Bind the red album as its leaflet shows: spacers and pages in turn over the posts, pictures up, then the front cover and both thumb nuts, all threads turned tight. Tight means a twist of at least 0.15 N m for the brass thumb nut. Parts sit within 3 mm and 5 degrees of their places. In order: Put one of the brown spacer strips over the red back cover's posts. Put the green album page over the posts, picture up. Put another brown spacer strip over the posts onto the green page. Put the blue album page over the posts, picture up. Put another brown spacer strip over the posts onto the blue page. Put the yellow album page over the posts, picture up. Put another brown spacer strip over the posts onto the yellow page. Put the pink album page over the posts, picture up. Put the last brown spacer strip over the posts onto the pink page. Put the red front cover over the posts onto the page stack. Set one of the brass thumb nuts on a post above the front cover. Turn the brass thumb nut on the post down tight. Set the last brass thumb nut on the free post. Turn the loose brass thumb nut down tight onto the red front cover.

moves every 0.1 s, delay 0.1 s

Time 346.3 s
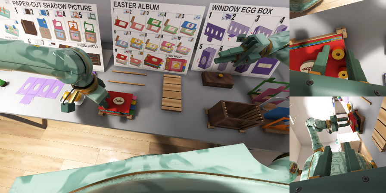C560 R572572329402512483510598515024e635558268 L461606299500600500407500537032e398521280 E493560

L499500499500444500500
L499500499499445499500
L500499500500445499500
L500499500500444500500
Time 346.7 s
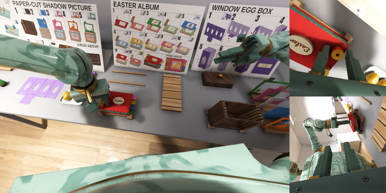C560 R572572329402512483510598515024e635558268 L461606299500600500409501457032e400516281 E493560

L500499499500448500500
L500500499500467500500
hold
hold
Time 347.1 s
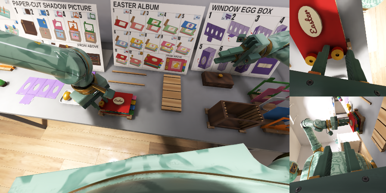C560 R572572329402512483510598515024e634558268 L461606299500600500441500419032e402512281 E493560

L500499500500500500468
hold
hold
hold
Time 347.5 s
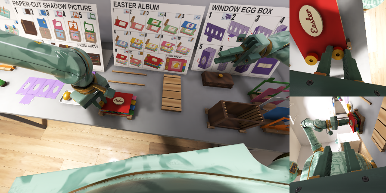C560 R572572329402512483510598515024e634558268 L461606299500600500441500419021e402512281 E493560

L500500500500504500500
L500500500500524500500
L500500500500544500500
L500500500500554500500
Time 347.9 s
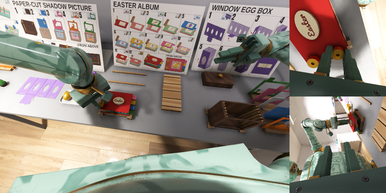C560 R572572329402512483510598515024e634558268 L461606299500600500418500443021e401514281 E493560

L500501499500556500500
L500501499500557500500
L500501499500557500500
L501501499500556500500
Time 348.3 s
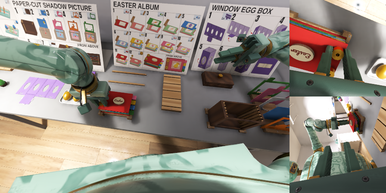C560 R572572329402513483510598515024e634558268 L460606299500600500402500522021e398520280 E493560

L501501499500556500500
L501501500500557500500
L501501500500556500500
L501501500500556500500
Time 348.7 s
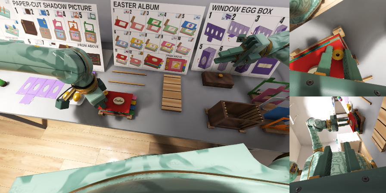C560 R572572329402513483510598515024e635558268 L461606299500600500451500587021e396525280 E493560

L501501499500556500500
L501501499501556500500
L501501499501557500500
L501501499500557500500
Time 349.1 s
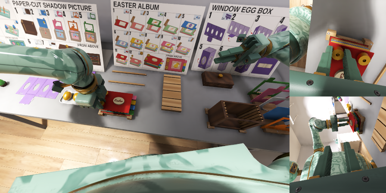C560 R572572329402513483510598515024e635558268 L461606299500600500531500595021e394530279 E493560

L501501499500557500500
L501501499500556500500
L501501499500556500500
L501501499500556500500
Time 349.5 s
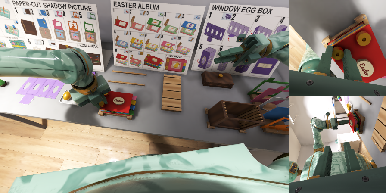C560 R572572329402513483510598515024e634558268 L461606299500600500591500541021e393535279 E493560

L501501499500557500500
L501501499500556500500
L501501499500556500500
L501501499500557500500
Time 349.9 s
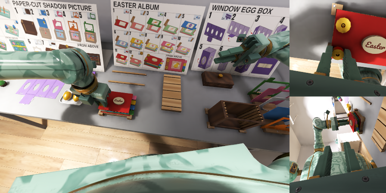C560 R572572329402513483510598515024e635558268 L461607299500600500592500460021e392540278 E493560

L500501499500556500500
L500501499500556500500
L500501499501557501500
L500501499501557501500e500508499
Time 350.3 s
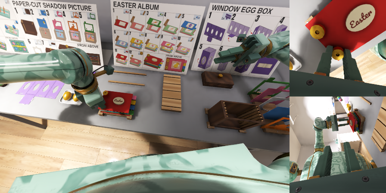C560 R572572329402512483510598515024e634558268 L461607299500600500532500405021e391544277 E493560

L500501500500553500500
L500501500500533500500
hold
L500501500500502500500
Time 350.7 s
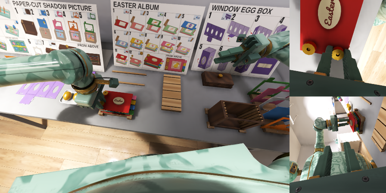C560 R572573329402512483510598515024e634558268 L460607299500600500482500402021e391546277 E493560

hold
hold
L500501500500499500511
hold
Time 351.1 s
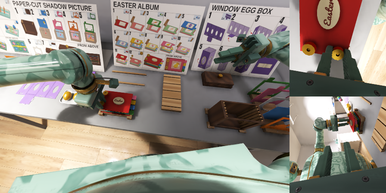C560 R572573329402512483510598515024e634558268 L460607299500600500482500402033e391547277 E493560

hold
L501500499
L501500499500497500500
L500499499500478500500
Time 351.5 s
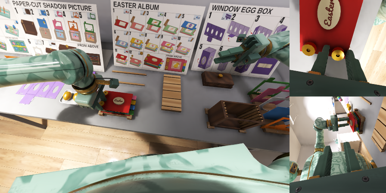C560 R572573329402512483510598515024e634558268 L461607299500600500484500401032e392547277 E493560

L500499499500458500500
L500499499500449500500
L500499500500447500500
L500498500500447500500
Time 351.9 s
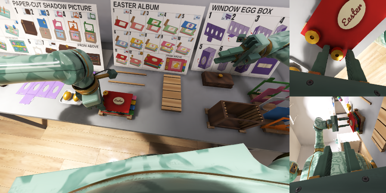C560 R572573329402512483510598515024e634558268 L461607299500600500550500414032e392543278 E493560

L500498499500447499500
L500499499500447499500
L499500499500447500500
L500500499500447500500
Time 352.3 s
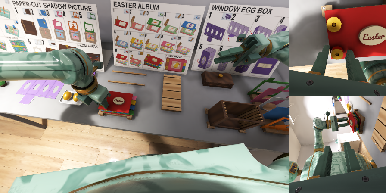C560 R572573329402512483510598515024e634558268 L461607298500600500597500474032e392538278 E493560

L500499500500447500500
L500499500500447500500
L500499499500447500500
L500499500500447500500
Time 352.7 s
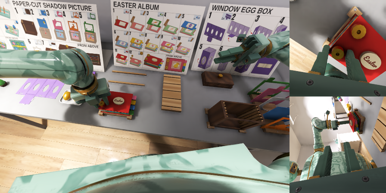C560 R572573329402512483510598515024e634558268 L461607298500600500586500550032e393534279 E493560

L500500500500447499500
L500500500500447499500
L500499499500447500500
L500499499499447500500e504485502
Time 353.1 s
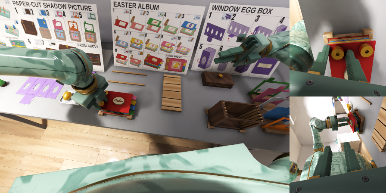C560 R572573329402512483510598515024e634558268 L461607299500600501526499597032e394530279 E493560

L500499500499447500500
L500499500500447500500
L500500499500447500500
L500500499500447500500
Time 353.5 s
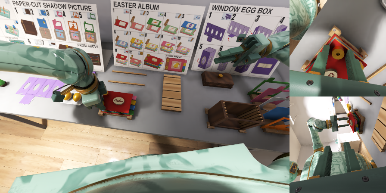C560 R572573329402512483510598515024e634558268 L461607299500600500450500587032e396524280 E493560

L500499500500447500500
L500499500500448499500
L499499500500450499500
L499500499500468500500
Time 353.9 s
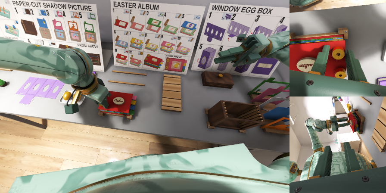C560 R572573329402512483510598515024e634558268 L461606299500600500404500527032e398520280 E493560

hold
hold
L500499500500501500468
hold
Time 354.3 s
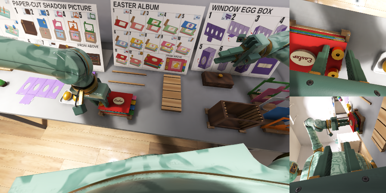C560 R572573329402512483510598515024e634558268 L461606299500600500402500518022e398519280 E493560

hold
hold
L500500499500504500500
L500500499500523500500
L500500499500543500500
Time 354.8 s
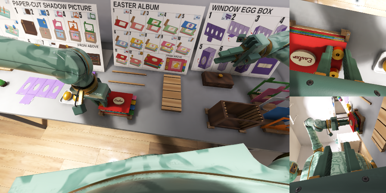C560 R572573329402512483510598515024e634558268 L461606299500600500403500524021e398520280 E493560

L501500499500553500500
L501501499500556500500
L501501500500556500500
L501501499500555500500
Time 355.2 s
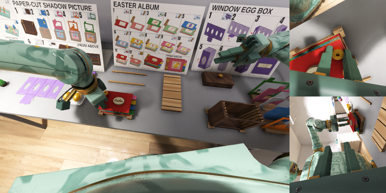C560 R572572329402513483510598515024e635558268 L461607299500600500448500585021e396525280 E493560

L501501499500555500500
L501501499500556500500
L501501499500556500500
L501501499500556500500
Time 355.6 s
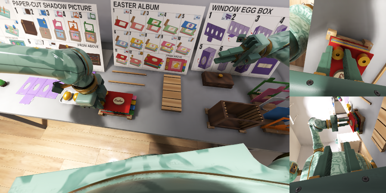C560 R572573329402513483510598515024e635558268 L461607299500600500527500596021e394530279 E493560

L501501499501556500500
L501501499501555500500
L501501499500555500500
L501501499500556500500
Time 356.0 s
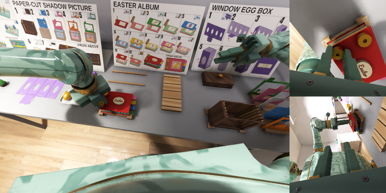C560 R572573329402513483510598515024e634558268 L461607299500600500589500546021e393534279 E493560

L501501499500556500500
L501501500500557500500
L501502500500557500500
L501501500500553500500
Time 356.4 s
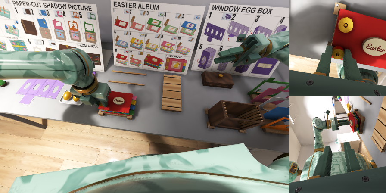C560 R572572329402513483510598515024e635558268 L461607299500600500594500466023e392539278 E493560

L501501499500533500500
L501501499500513500500
hold
hold
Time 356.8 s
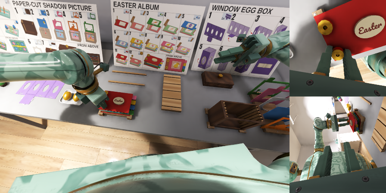C560 R572572329402513483510598515024e634558268 L461607299500600500573500432022e392541278 E493560

L500500499500500499512
hold
hold
hold
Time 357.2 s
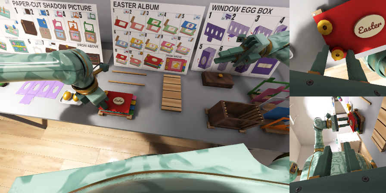C560 R572572329402512483510598515024e634558268 L461607299501600500573500432034e392541277 E493560

L501498500500499500500
L501490500500492500500
L500483503500485500503
L502486514500482500500
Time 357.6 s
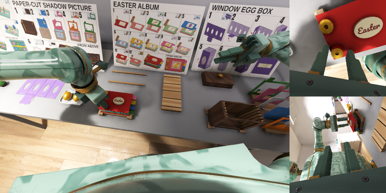C560 R572572329402512483510598515024e634558268 L461603299501600500580500441036e392538278 E493560

L504493525500481500500
L504498529500481500500
L504499526500479500500
L502499514500469500500
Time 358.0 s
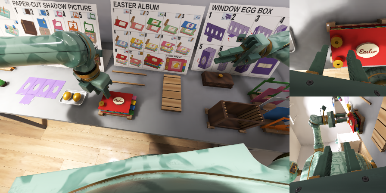C560 R572573329402512483510598515024e634558267 L462602310500600500594499466037e396536282 E493560

L500499504500461500500
L500500500501472500500
L500500500501489500500
hold
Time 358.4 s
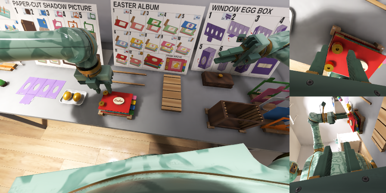C560 R572573329402512483510598515024e634558268 L463602311500600500600500504037e397533282 E493560

hold
L500501499500496500500
L500503499500491500500
L499503500500490500500
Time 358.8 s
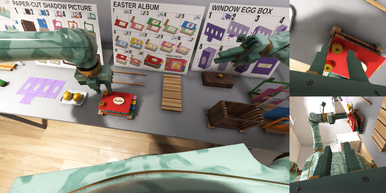C560 R572573329402512483510598515024e634558268 L463602311500600500599500511037e397533282 E493560

L499504500500491500500
L500508500500494500500e503500502
L500512500
L500508500
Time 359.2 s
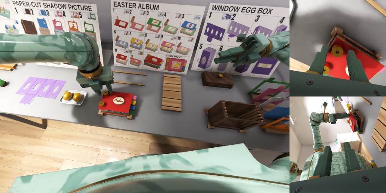C560 R572573329402512483510598515024e634558268 L462606312500600500598500520037e398534283 E493560

L500503499500500500500
L500500499
L500499499500500500495
hold
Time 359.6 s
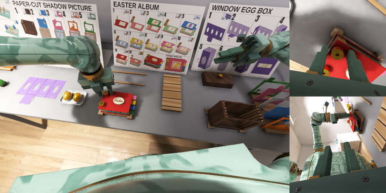C560 R572573329402512483510598515024e634558268 L462607312500600500598500520032e398534283 E493560

L500500500500500500468
hold
hold
hold
L500500499500503500500
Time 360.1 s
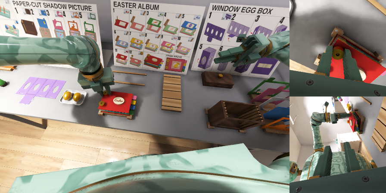C560 R572573329402513483510598515024e634558268 L462607312500600500598500520021e398534283 E493560

L500500500500521500500
L500500500500538500500
L500500500500530500500
L501500500500512500500
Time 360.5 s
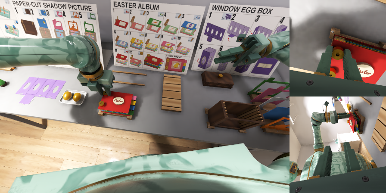C560 R572573329402512483510598515024e634558268 L462607312500600500599500484022e397537283 E493560

hold
L500500499
L500500499500504500500
L500500499500522500500
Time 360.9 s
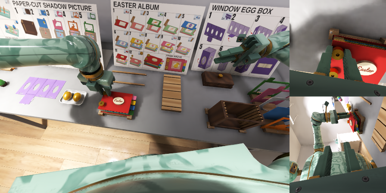C560 R572573329402512483510598515024e634558268 L462607312500600500598500480022e397537283 E493560

L500500500500538500500
L500500500500529500500
L500500500500511500500
hold
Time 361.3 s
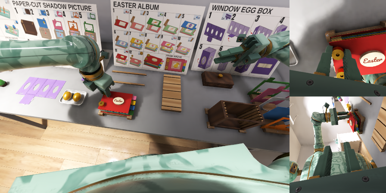C560 R572573329402512483510598515024e634558268 L462607312500600500585500447022e397540282 E493560

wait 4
L500500500
hold
hold
L500500500500500500512
hold
hold
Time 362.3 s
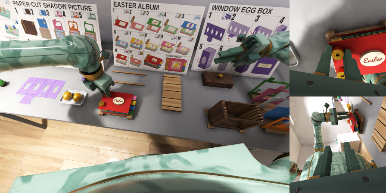C560 R572573329402512483510598515024e634558268 L462607312500600500585500447033e397540282 E493560

hold
L500493499
L500480499
L499468495500500500506
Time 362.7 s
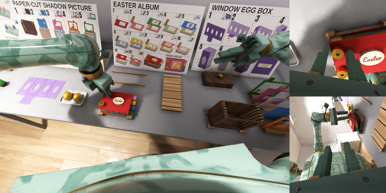C560 R572573329402512483510598515024e634558268 L462603312500600500585500447033e397537282 E493560

L497462487
L495461477500500500507
L493463467
L493469465499500500504
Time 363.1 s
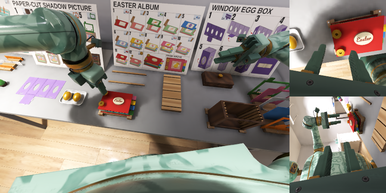C560 R572573329402512483510598515024e634558268 L461587303500600501584500446046e393526277 E493560

L494476471499500501500
L497485482
L499493491
hold
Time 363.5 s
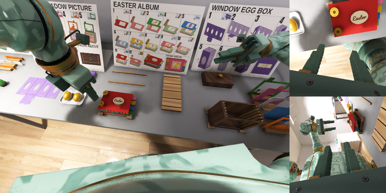C560 R572573329402512483510598515024e634558268 L459580295500600500584500447050e390521274 E493560

hold
hold
hold
hold
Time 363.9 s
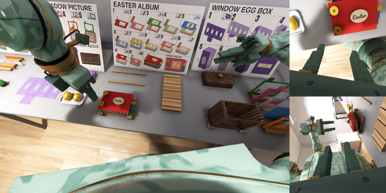C560 R572573329402512483510598515024e634558268 L459580295500600500584500446050e390521274 E493560

hold
hold
hold
